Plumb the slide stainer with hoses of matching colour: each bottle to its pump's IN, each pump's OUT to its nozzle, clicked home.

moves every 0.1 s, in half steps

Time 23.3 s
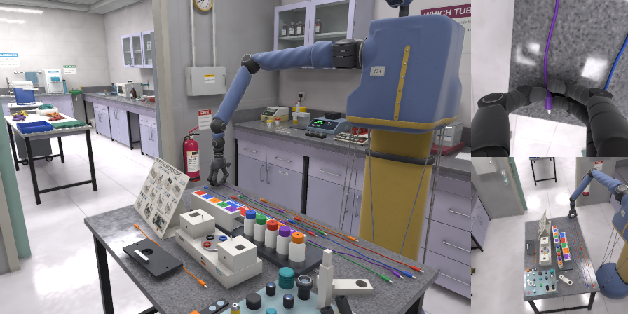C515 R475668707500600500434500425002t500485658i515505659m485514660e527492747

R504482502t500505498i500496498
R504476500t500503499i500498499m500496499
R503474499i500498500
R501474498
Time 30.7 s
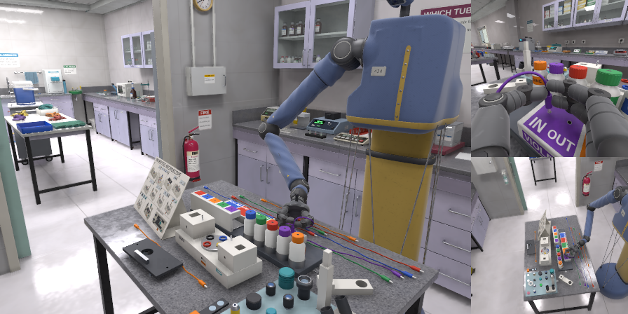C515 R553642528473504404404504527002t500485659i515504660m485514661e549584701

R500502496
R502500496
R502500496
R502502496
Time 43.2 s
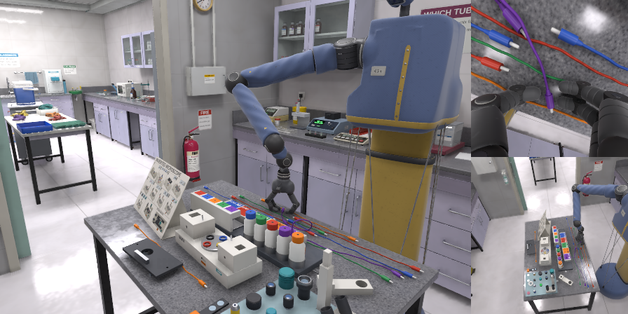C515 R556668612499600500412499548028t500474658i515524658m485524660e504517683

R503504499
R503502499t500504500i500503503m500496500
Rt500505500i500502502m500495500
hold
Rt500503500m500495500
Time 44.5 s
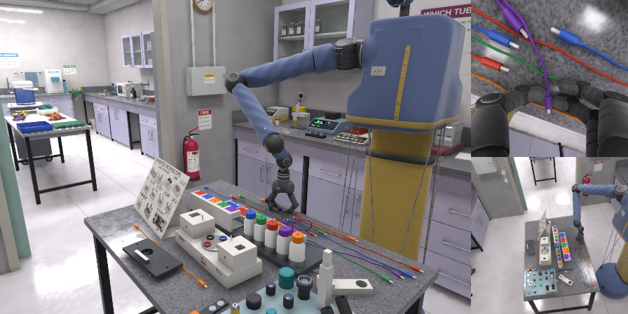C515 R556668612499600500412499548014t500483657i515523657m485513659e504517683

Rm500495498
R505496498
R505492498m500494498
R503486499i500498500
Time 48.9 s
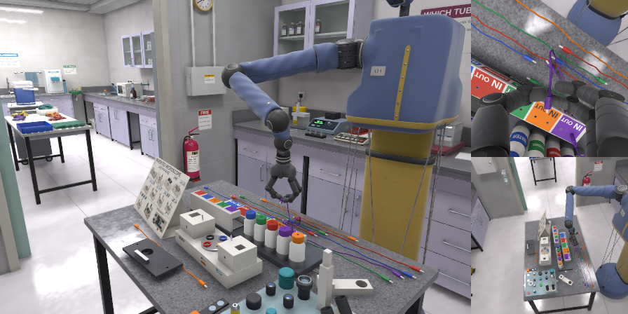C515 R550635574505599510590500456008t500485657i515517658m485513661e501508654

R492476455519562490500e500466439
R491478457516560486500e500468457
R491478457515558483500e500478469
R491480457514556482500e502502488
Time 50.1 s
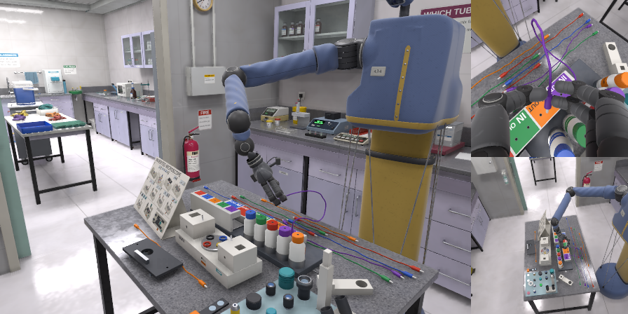C515 R545623546558581489484499401008t500485657i515517658m485513661e501511655

R495486466493548478500
R495486466490548479500
R497486467488550480500
R499488468485550481500
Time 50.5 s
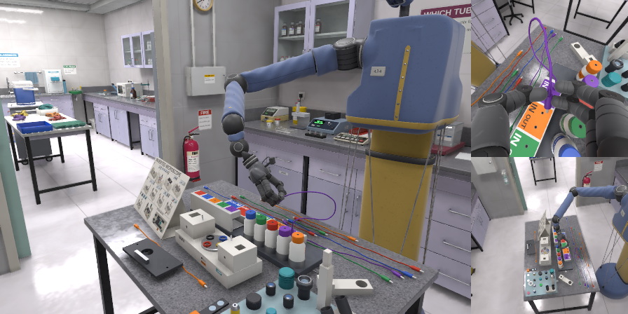C515 R544620538561570463450498413008t500485657i515517658m485513661e503520671

R499488468482548482500
R499488468481548484500
R500490469479548484500
R503490468478548486500
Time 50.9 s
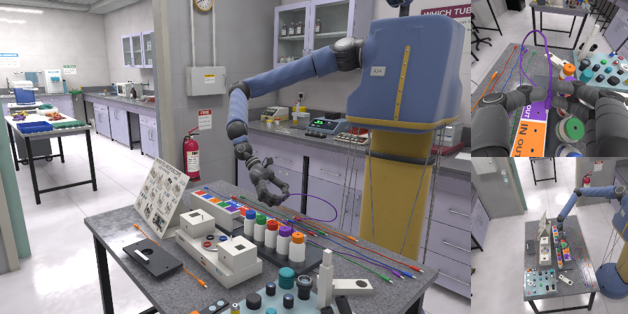C515 R543618530552556436423497436008t500485657i515517658m485513661e508529687

R500492469478548486500e531542566
R502492470476548490500
R504494471477546492500
R506494471476546494500
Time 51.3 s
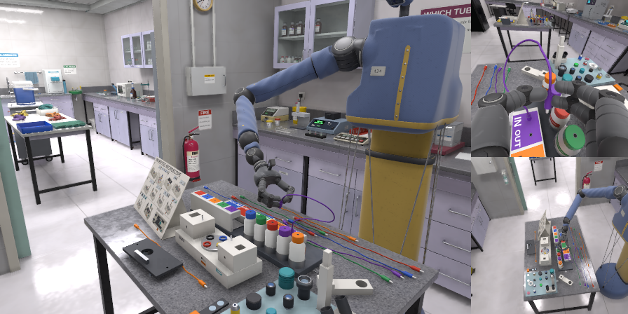C515 R542617523530542414406496465008t500485657i515517658m485513661e515539698

R506496471475546496500
R506498471477546497500e542570515
R506500471476546499500e545578501
R508500472475546501500e552590491
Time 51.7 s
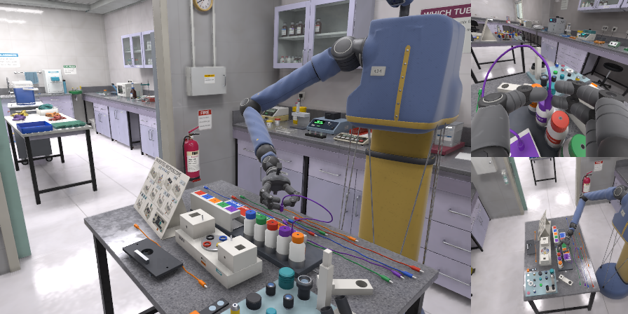C515 R541616516502526403400495497008t500485657i515517658m485513661e523553701

R508504475476548503500e561600482
R508506477479548505500
R507508479480546508500
R507512479483542507500
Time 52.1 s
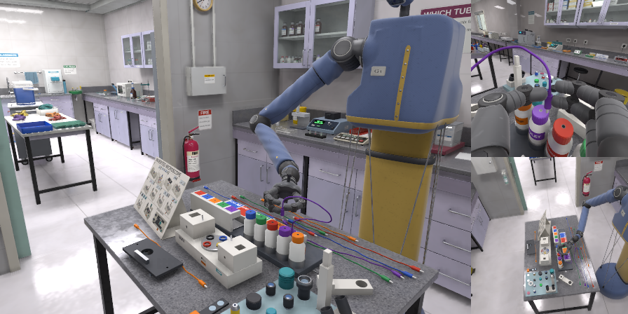C515 R540617511470511405405494529008t500485657i515517658m485513661e536574695

R507516481486536506500
R506516485491524504500
R505512491496512503500
R502506496
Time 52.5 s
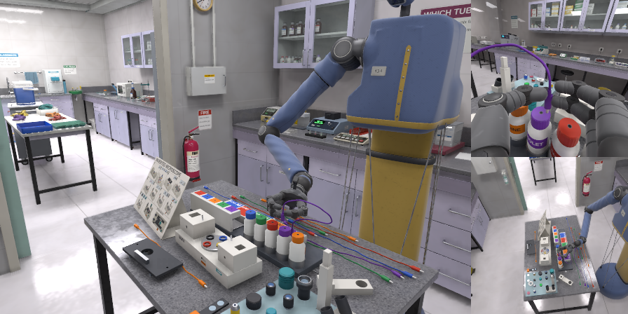C515 R540620508457505410410494542008t500485657i515517658m485513661e548587688

R503500499499502502500
hold
hold
R512500495499502497500
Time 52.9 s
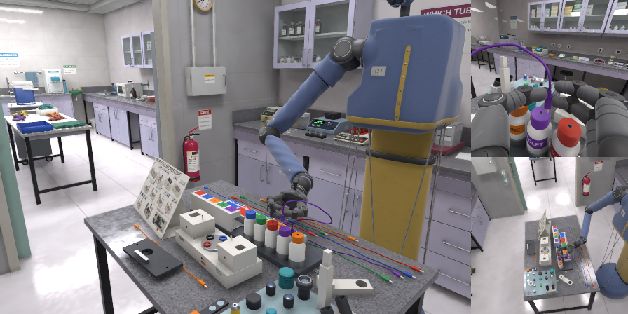C515 R540620508457505410410494543008t500485657i515517658m485513661e549588687

R516504490e504506488
R514504489499500497500
R508502493499500497500
R503502495
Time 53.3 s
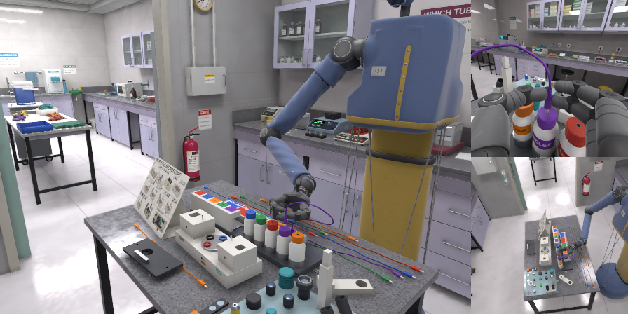C515 R542622506456505410410497544008t500485657i515517658m485513661e550590685

R502502496
R502502496
R502502496
R502500496
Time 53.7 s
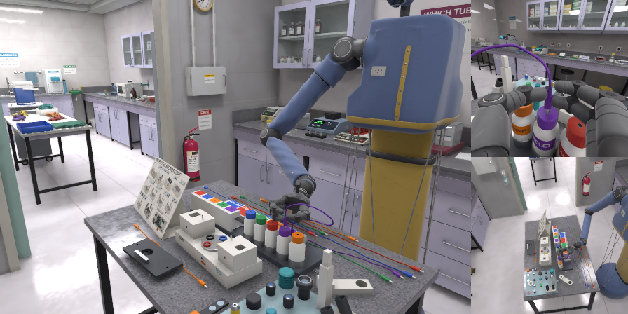C515 R542623505456505410410497544008t500485657i515517658m485513661e550590684

R502500496
R501502498
R501504498
R501504498
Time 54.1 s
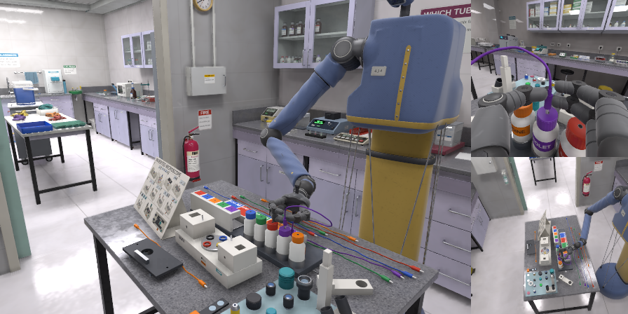C515 R541623505456505410410497544008t500485657i515517658m485514661e550590683

hold
hold
hold
hold
hold
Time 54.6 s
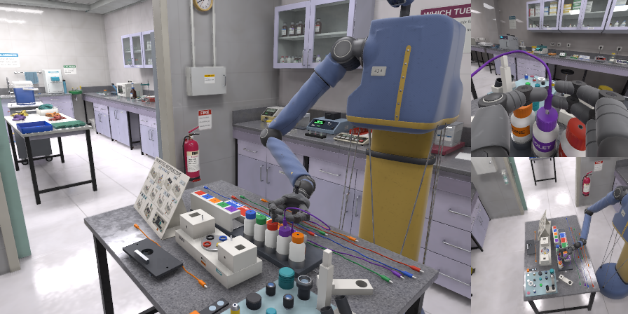C515 R541623505456505410410497544008t500485657i515517658m485513661e550590683

R505504503t500509496i500496499m500488494
R509506505t500511494i500494498m500487493
R508510506m500486493
R507514504t500510495i500496499m500485493
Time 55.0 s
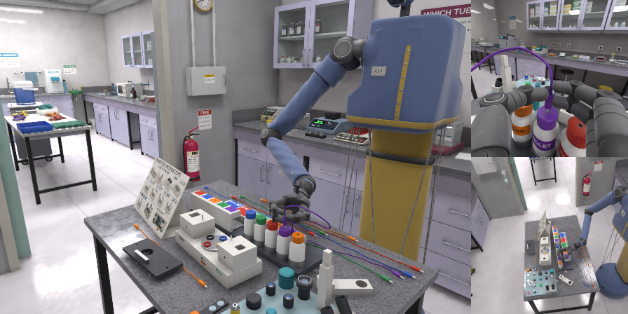C515 R542623505456505410410497544004t500487657i515513656m485514661e551590684

R507514504t500511494
hold
hold
Rt500511494i500497499m500483492
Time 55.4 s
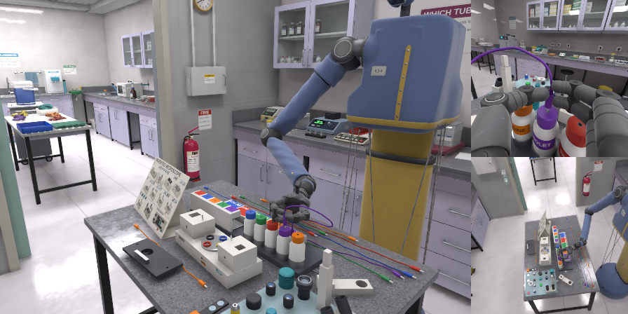C515 R542623506456505410410497544003t500488657i515513657m485515662e551590684

hold
hold
hold
hold
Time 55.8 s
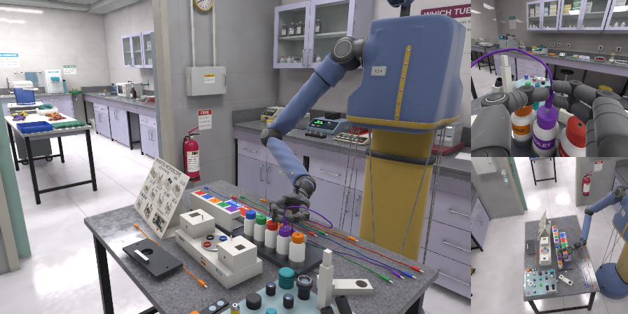C515 R542623506456505410410497544003t500488657i515513657m485515662e551590684

hold
hold
R506500501
R504488502
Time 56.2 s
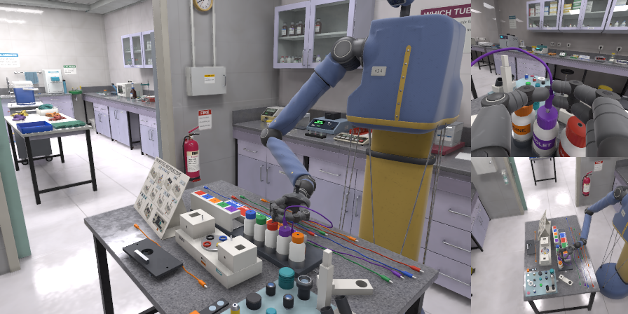C515 R542623506456505410410497544003t500488658i515512657m485515662e551590684

R499486506
R495486513t500511493i500496498
R495492513e487486511
R497494510
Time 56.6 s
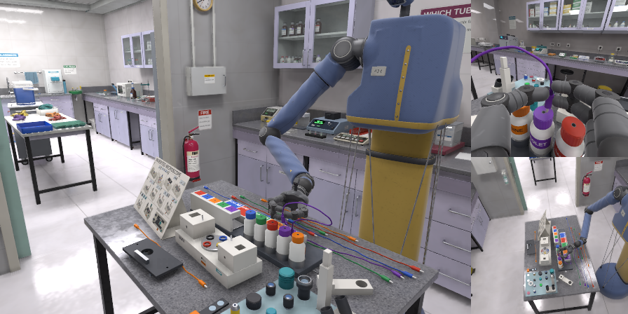C515 R540621508456505410410497543003t500488658i515512657m485515662e549589686

hold
hold
hold
hold
R507500495500500504500
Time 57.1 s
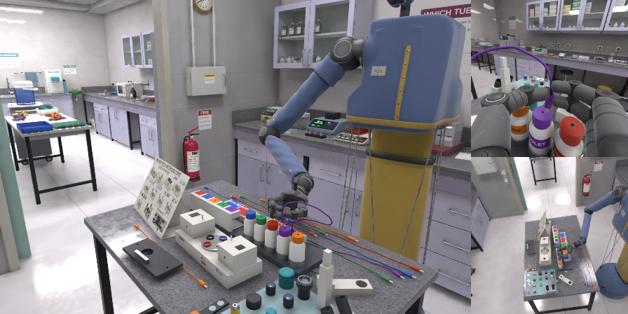C515 R540621508456505410410496544003t500488658i515512657m485515662e549588686

R513502489503500508500
R513504489
R508502493503498504500
R505502496501498503500
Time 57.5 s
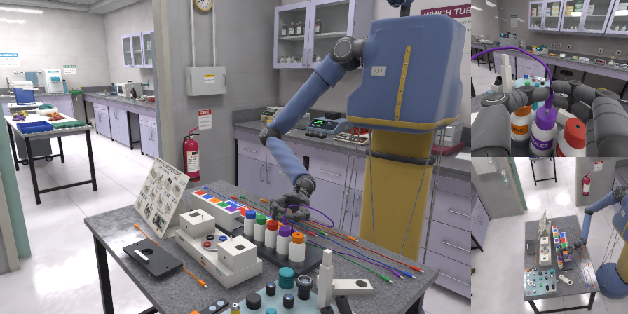C515 R542622506457505410410492543003t500488658i515512657m485515662e550590684

R502502496
R502502496
R502500496
R502500496
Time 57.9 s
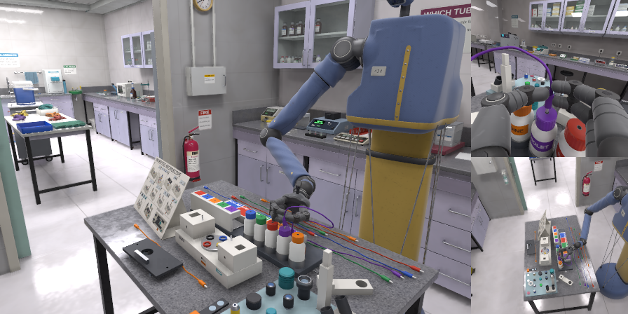C515 R542623505457504410410492543003t500488658i515512657m485515662e550590683

R502502496
R499504497
R499504497
R502502496
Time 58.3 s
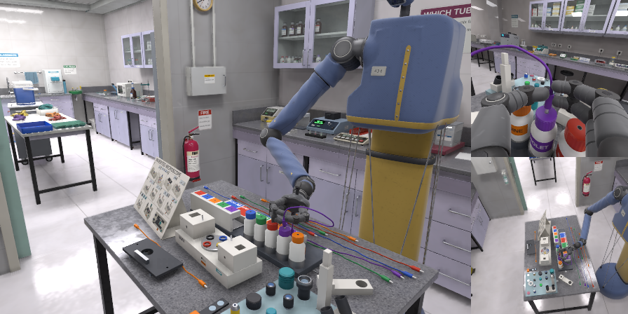C515 R541624505457504410410492543003t500488658i515512658m485514662e550590683

hold
hold
hold
hold
hold
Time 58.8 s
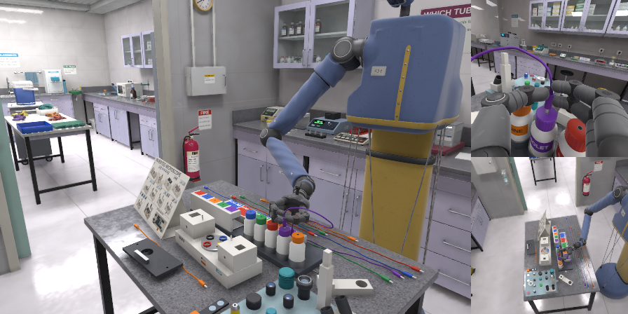C515 R541624504457505410410492543003t500488658i515512658m485515662e550590683

R505504503
R507506508
R507508508
R507508508
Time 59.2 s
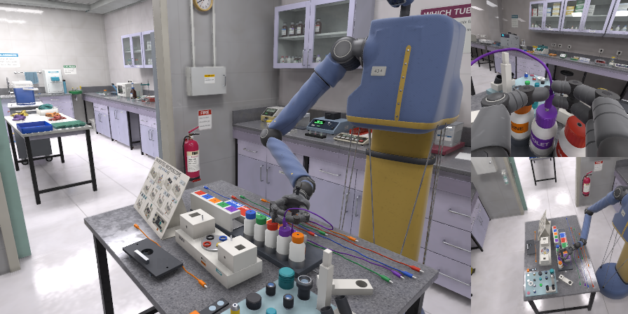C515 R542625506457504410410492543003t500488658i515512657m485515662e550590684

R508510506
R506508505
R506506505
hold
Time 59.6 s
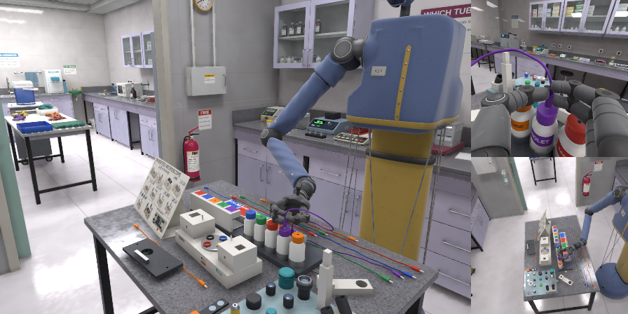C515 R542625506457504410410492543003t500488658i515512657m485515663e551591684

hold
hold
hold
R505512503
R505518503
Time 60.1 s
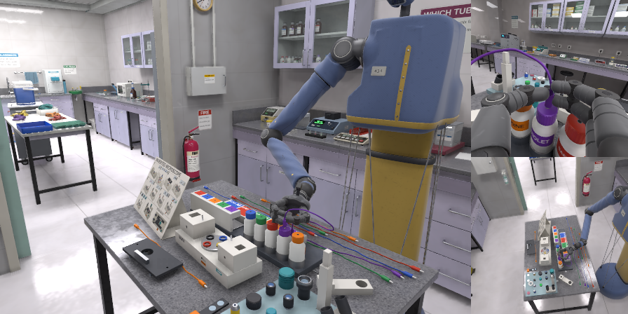C515 R542625506457504410410492543003t500488658i515512657m485515663e551591684

R504524505e501502498
R504528505
hold
R504520505
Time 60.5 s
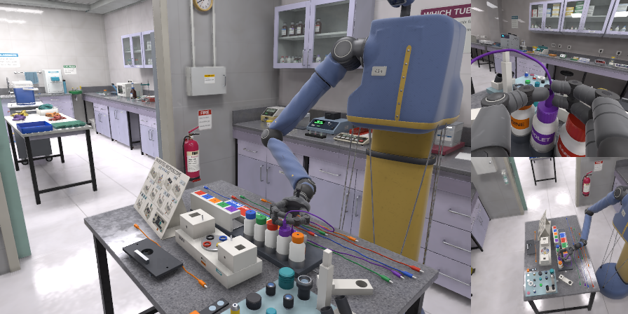C515 R542626506457503410410492543003t500488658i515511657m485515663e551591683

hold
R505518507
R505508507
R504498505
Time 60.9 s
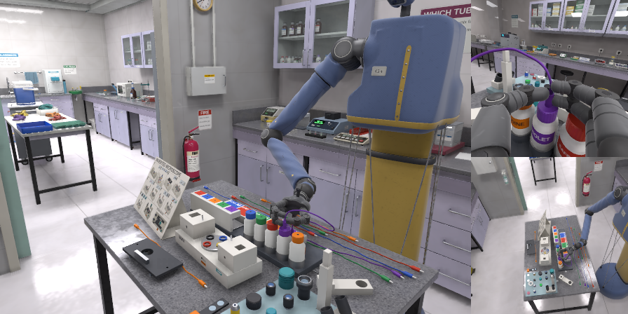C515 R542626506457504410410492543003t500488658i515511657m485515663e551591684

R504496505
hold
hold
hold
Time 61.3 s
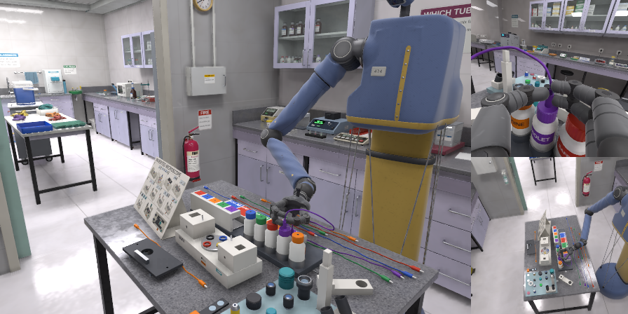C515 R542626506457504410410492543003t500488658i515511657m485515663e551591684

R504498502t500511493i500497499m500484491
R503498499t500504497i500501501m500491494
Rt500496500i500505503m500500497
Rt500493500i500506503m500503497
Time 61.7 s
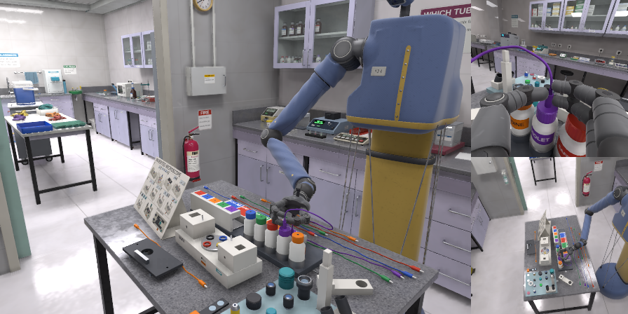C515 R542626506457504410410492543007t500486658i515514658m485516662e551591684

Rt500493501i500506503
R504496502t500494501i500503501m500503498
R504494505t500498500m500501499
R507494508t500501500m500501500
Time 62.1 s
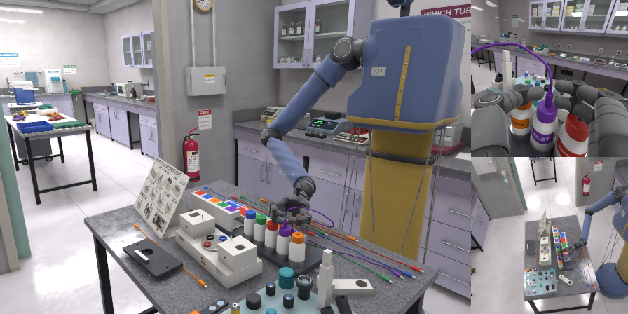C515 R543626507457504410410492543016t500480659i515518660m485518659e551591684

R511494514t500501500m500500501
R512494524t500496500i500504500m500504501
R513492540t500493500i500507500m500506500e495488531
R515490557m500506500e492482546
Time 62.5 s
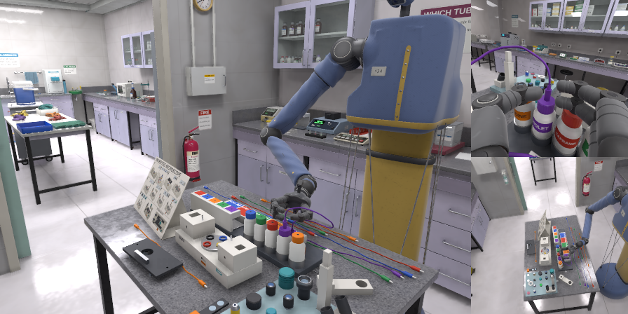C515 R545624514457505410410492543024t500476659i515522660m485522660e551590689

R515488575501502498500e490474562
R516486591504502497500e489464578
R509484599506502497500e483452586
R503484603510500494500
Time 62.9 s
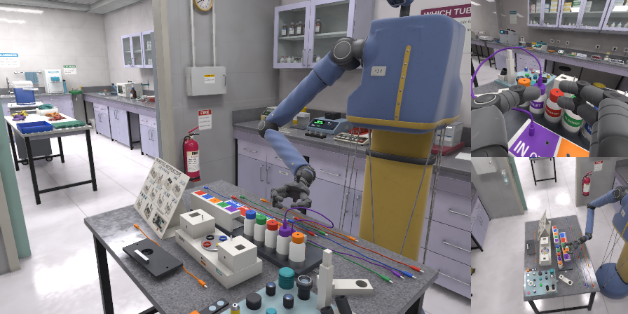C515 R547622534456510411410493543028t500474659i515525660m485524660e548582705

R492486602514500494500
R483490602518500491500
R474496597522496489500
R467504589524490488500
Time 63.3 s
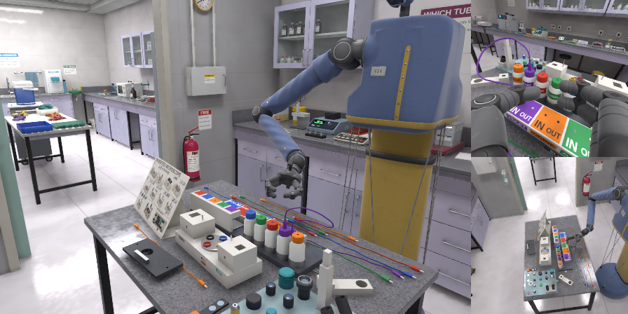C515 R542622556459526412409494541028t500474659i515525660m485524660e542564724

R468514576530482486500
R470524563532476485500
R479532552537474485500
R490538542538472488500
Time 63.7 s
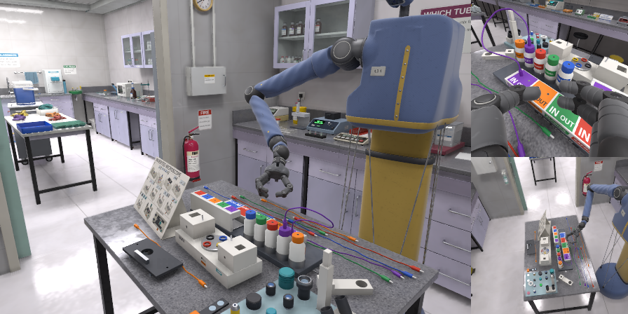C515 R537628569477550416403495524029t500474659i515525660m485525660e531537734

R503542533540472489500
R516546526540470492500
R525544522539470493500
R533544519541470494500
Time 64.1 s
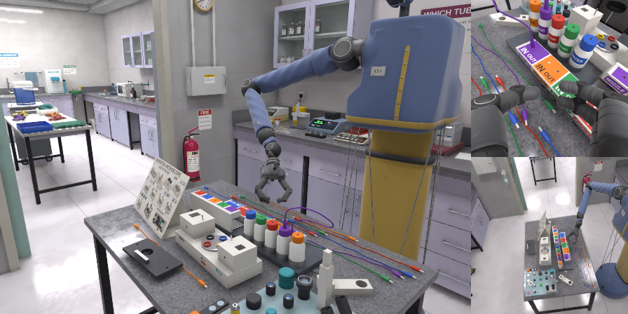C515 R541639575496572431400496502029t500474659i515525660m485525660e526529733

R539542516542468497500
R545538512541468499500
R546532511542470502500
R546526508542470506500
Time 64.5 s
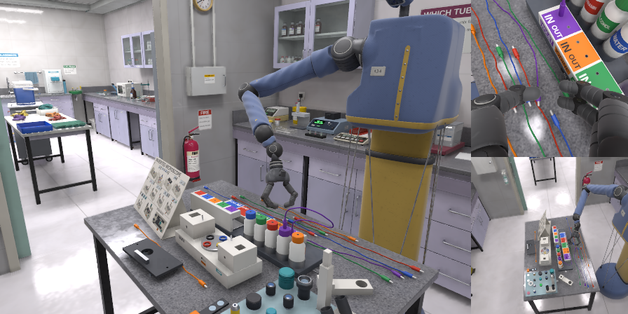C515 R550648579508589454402498480029t500474659i515525660m485525660e521533721

R541520503543468509500
R536514501544468511500
R524510497543472513500e472536359
R515510492542474515500e475530349
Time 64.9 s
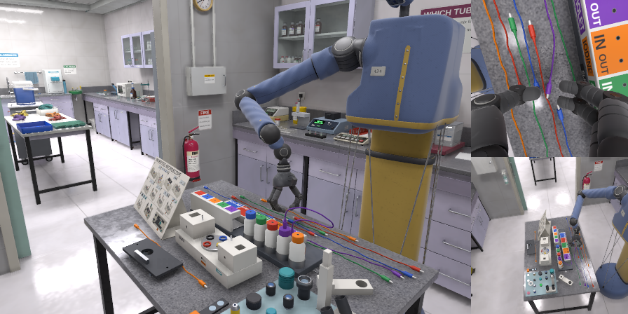C515 R556652581506598483409499459029t500474659i515525660m485525660e516542698

R506514489536482514500e480518361
R498520490528490512500e481502384
R497520494516496508500e485490425
R500514496507500504500e492492462
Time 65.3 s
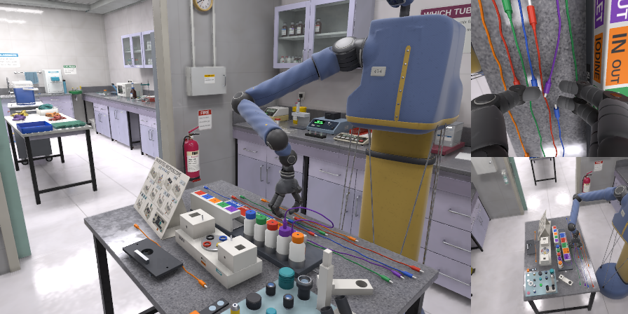C515 R555656580500600499412500453029t500474659i515525660m485525660e512543676

R503506499e497494485
Re498498495
hold
hold
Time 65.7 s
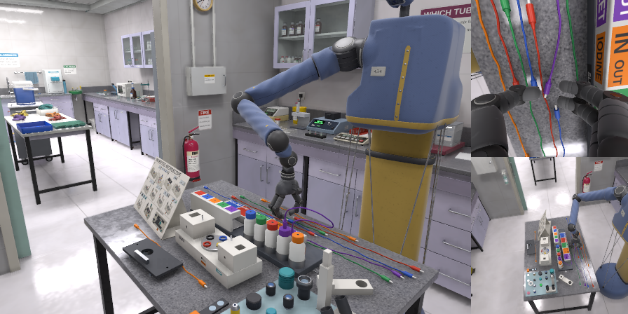C515 R556657580500600500412500453029t500474659i515525660m485525660e512542674

R505506496
R505516494
R505526494502498501500
R505530496
